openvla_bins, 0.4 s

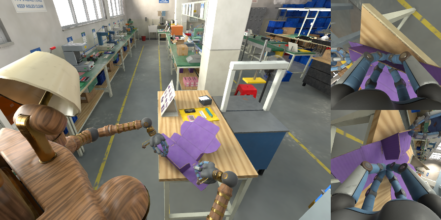R 219 407 1093, -43 14 89, 36 -88 32, 6, tips 0 -12 177, 11 2 178, -2 13 178, -12 0 178. L -8 341 1232, 47 87 17, -85 39 34, 3, tips 0 11 177, 11 1 177, 0 -11 176, -10 -2 177. Base. Camera 1019, 0 -84 -54

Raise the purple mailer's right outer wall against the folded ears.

153 173 80 145 118 135 0 128 128 128 128 128 128 128 128 128 128 128 128 128 128 128 128 128 128 0 128 128 128 128 128 128 128 128 128 128 128 128 128 128 128
